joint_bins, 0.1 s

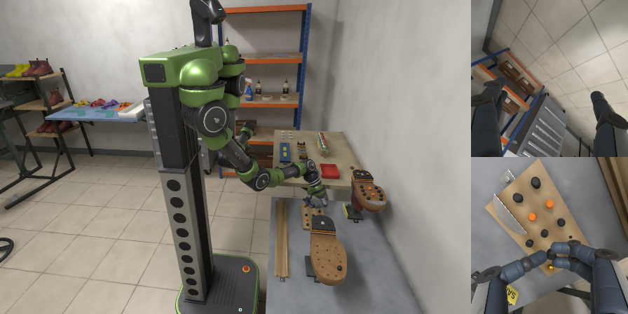R joints -45 27 55 -40 -74 -97, 522 131 816, 0 0 -100, -88 48 0, 5, tips 0 -12 129, 12 10 130, -12 10 130. L joints 79 -14 117 -28 -108 -33, 83 565 884, -2 48 -88, -70 -63 -33, 126, tips 0 75 145, 12 -74 147, -12 -74 147. Torso joints 698. Base. Camera 306 -954 1703, -16 86 -48, 99 16 -3

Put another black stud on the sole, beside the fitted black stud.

134 122 146 130 121 117 4 128 128 128 128 128 128 128 127 128 128 128 128 128 128 128 255 128 128 128 128 128 128 128 128 128 128 128 128 128
